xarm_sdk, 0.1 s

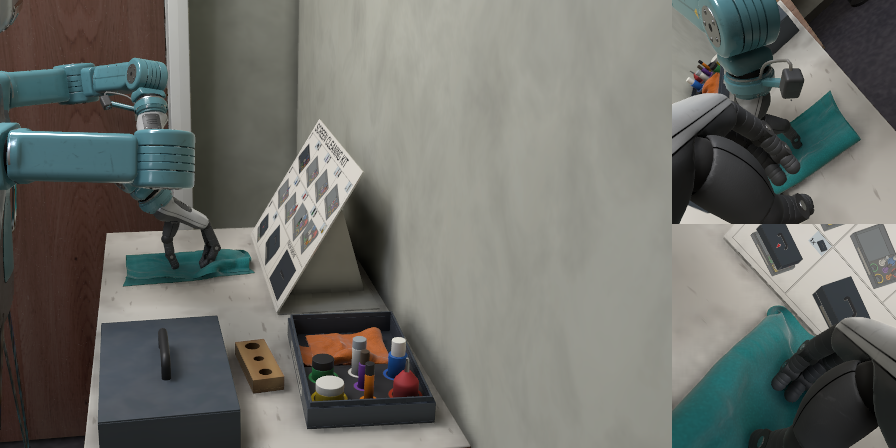R 478 -63 15, 0 0 -100, 100 -8 0, 38, tips 15 20 124, 21 73 125, 4 73 125. L 434 82 136, 0 0 -100, 2 100 0, 20, tips 16 -29 124, 21 -64 125, 4 -64 125. Base. Camera 149 -1684 665, 34 88 -33, 94 -35 3
right.set_servo_cartesian([478.1, -62.6, 15.3, -179.9, 0.2, 85.2])
right.set_gripper_position(333)
right.move_thumb(15.1, 20.1, 124.0)
right.move_index(21.0, 72.8, 125.1)
right.move_middle(4.4, 72.6, 124.9)
left.set_servo_cartesian([433.8, 81.9, 136.4, -179.9, 0.2, 178.9])
left.set_gripper_position(175)
left.move_thumb(15.5, -29.5, 124.0)
left.move_index(20.9, -64.3, 125.3)
left.move_middle(3.9, -64.2, 124.9)
base.move(0.0, 0.0, 0.0)

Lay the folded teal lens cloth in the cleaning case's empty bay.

right.set_servo_cartesian([477.5, -63.1, 12.6, -179.6, 0.3, 85.2])
right.set_gripper_position(254)
right.move_thumb(15.1, 25.1, 124.0)
right.move_index(20.9, 68.8, 125.1)
right.move_middle(4.4, 68.6, 124.9)
left.set_servo_cartesian([434.0, 81.8, 136.4, -179.9, 0.2, 178.9])
left.set_gripper_position(177)
left.move_thumb(15.5, -29.6, 124.0)
left.move_index(20.9, -64.2, 125.3)
left.move_middle(3.9, -64.3, 124.9)
